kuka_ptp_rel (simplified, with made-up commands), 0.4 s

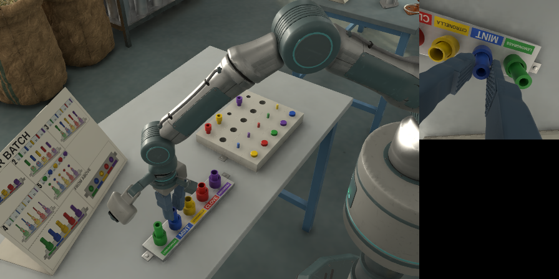R joints -30 53 80 2 46 43, 590 326 79, -1 2 -100, 25 97 1, 20. Torso joints 269. Base. Camera 220 849 929, 31 -66 -68, -92 -40 -4

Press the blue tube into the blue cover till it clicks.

PTP_REL {A1 0.02, A2 -1.42, A3 0.58, A4 -0.03, A5 0.76, A6 0.01}
GRIP(9.5)
